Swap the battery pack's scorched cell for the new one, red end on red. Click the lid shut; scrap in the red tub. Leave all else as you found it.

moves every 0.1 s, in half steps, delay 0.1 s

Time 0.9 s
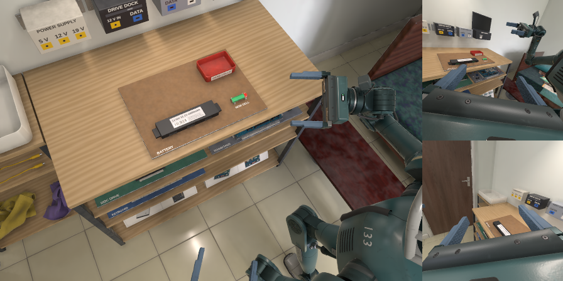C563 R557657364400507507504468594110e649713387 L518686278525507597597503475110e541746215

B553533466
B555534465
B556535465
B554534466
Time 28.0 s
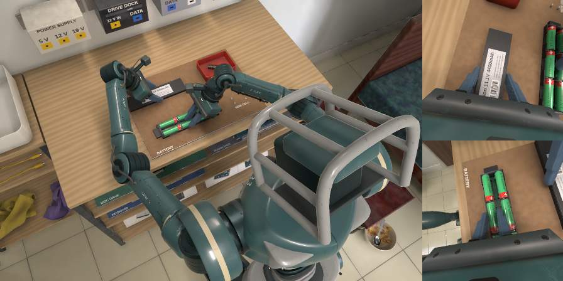C563 R497733388450582473453500588021e594717398 L470735419551582526545500411056e459704333

L500498500
R500496500 L503490499
R500488500 L507478497
R506470501 L519472488e497512493
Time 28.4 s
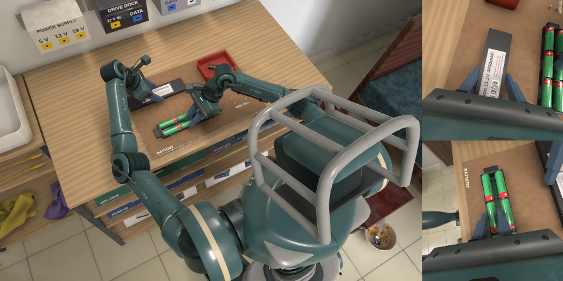C563 R497732388450582473453500588021e594716398 L471733419551582526545500411056e459703333

R513456506500500500540 L535470477
R532452517500500500540 L554478465
R552456530500500500540e535488512 L565486458
R571468541500500500540 L572490455
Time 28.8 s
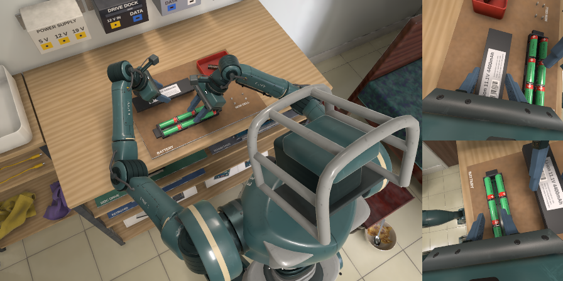C563 R504723392450582473453500588045e597713401 L481728412551582526545501411056e457711327

R581482544500500500535 L567490459500498500500
R587488549 L552494468
R589488550 L534496479
R586488550 L516498489
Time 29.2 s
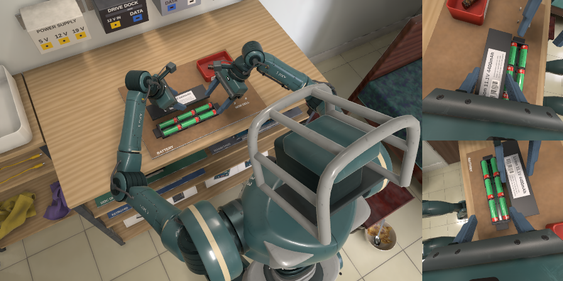C563 R522719402449582474453500588080e613712402 L492727405550582527546501411056e457716323

R580488546
R559492534
R539496521
R517500510
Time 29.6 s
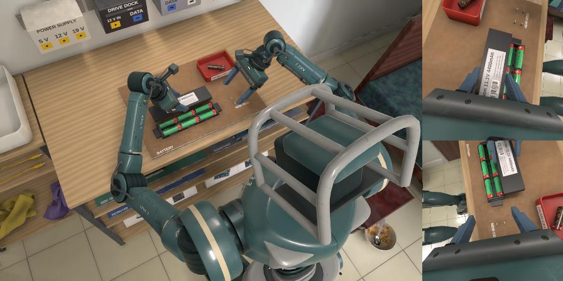C563 R535717410449582474453500588080e624710401 L493727404551582527546500411056e457716323

R507500504
R500500500
hold
hold
hold
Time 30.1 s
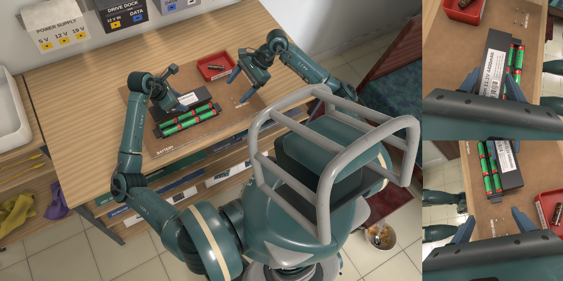C563 R536717410450582474453500588080e624710401 L493727404551582527546501411056e457716323

hold
L510502483
L519506465
L525508452499500497500
L526508450e497528470
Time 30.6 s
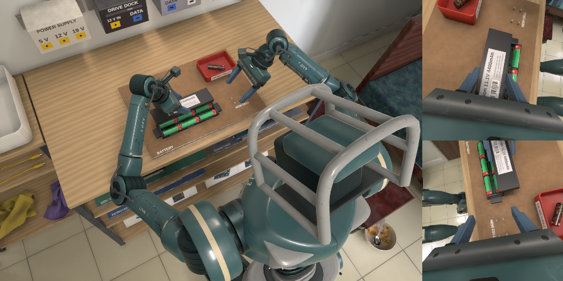C563 R536717410450582474453500588080e624710401 L496728399551582527546501411056e455719319

L519512465
L509516482
L503514495
L501510498
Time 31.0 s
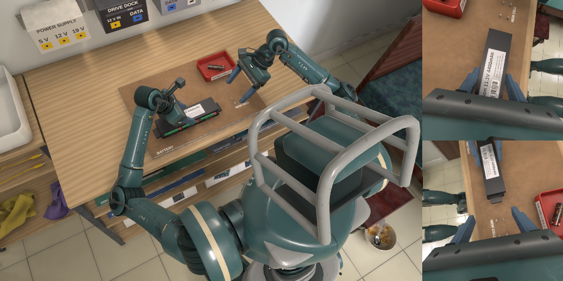C563 R536717410450582473453500588080e624710401 L499730393552581527546500411056e455723315

L503506499
L505502499
L505502499
L505504499
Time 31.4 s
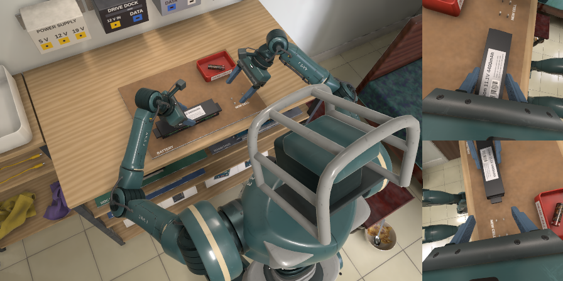C563 R536717410450582474453500588080e624710401 L500731393552581527546500411056e455724314

L503510499
L497516501500500500500
L496520500
L497530501
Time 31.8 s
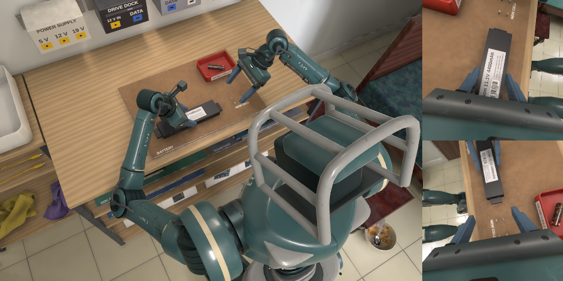C563 R536717410450582474453500588080e624710401 L500732393552581527546500411056e456724314

L497538501
L497542501
L496534500
L496522500
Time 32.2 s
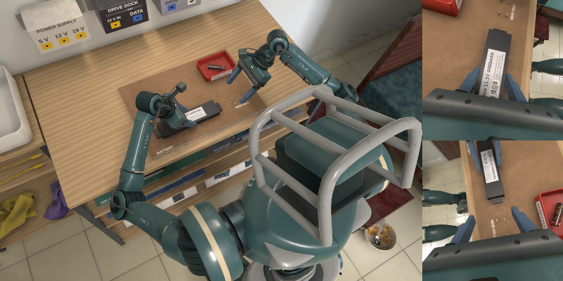C563 R536717410450582474453499588080e624710401 L500733393553580528546501411056e456725313

L496508500
L497496501
L497494501
L497494501
